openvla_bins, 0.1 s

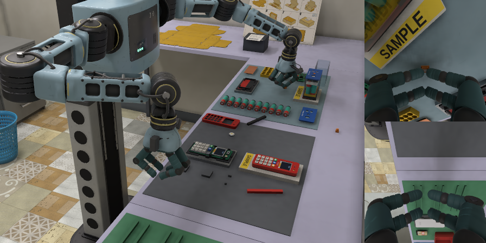R -51 134 938, -6 93 37, 92 19 -34, 7, tips 19 -12 110, 19 12 109, -19 12 109, -19 -12 109. L 430 -151 1690, -6 82 57, -89 22 -40, 3, tips 19 9 109, 19 -10 110, -19 -7 108, -19 7 108. Base. Camera 1492, 0 -88 -48

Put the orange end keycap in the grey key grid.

128 128 128 128 128 128 18 128 128 128 128 128 128 128 128 128 128 128 128 125 115 116 128 124 126 0 128 128 128 128 128 128 128 128 128 128 128 128 128 128 128
